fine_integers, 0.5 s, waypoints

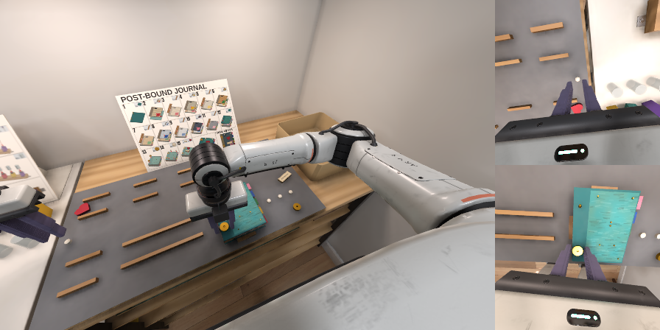R 355 -34 57, 0 0 -100, -4 -100 0, 33. L 488 407 75, 0 0 -100, -5 100 0, 25. Base. Camera 145 -28 526, 64 -24 -73, -35 -94 0
35477,-3394,5733,-31397,644,-24,3291,48814,40700,7493,-851,31375,71,2502,0,0,0

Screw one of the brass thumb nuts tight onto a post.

35487,-3468,5717,-26534,-16793,-90,3291,48811,40702,7494,-852,31375,70,2502,-9,0,-2
